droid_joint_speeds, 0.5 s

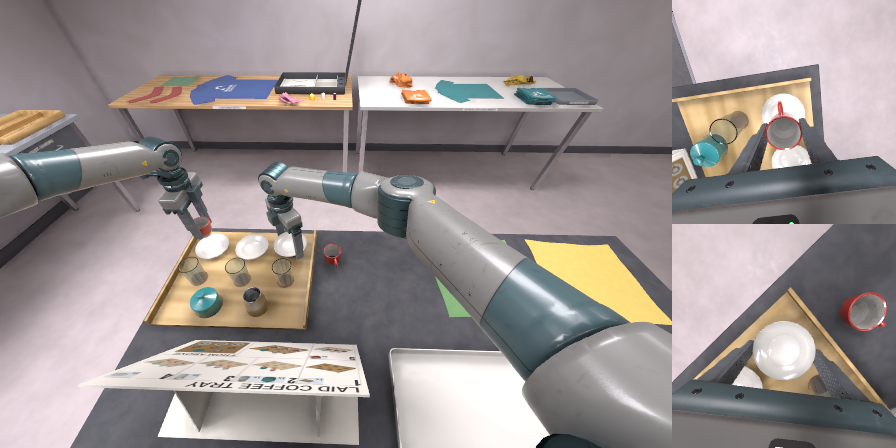R joints 77 -7 -94 53 -100 80 -64, 679 118 46, 0 0 -100, -81 -58 0, 108. L joints 92 46 -109 77 -85 73 -65, 701 386 114, 0 0 -100, 100 -8 0, 56. Torso joints 804. Base. Camera 149 -11 681, 69 -3 -72, -5 -100 0

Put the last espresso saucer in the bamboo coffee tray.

[-0.01, 0.00, -0.01, -0.01, -0.01, -0.01, 0.00, 0.20, 0.00, 0.00, 0.00, 0.00, 0.00, 0.00, 0.00, 0.60, 0.000, 0.000, 0.000, 0.000]
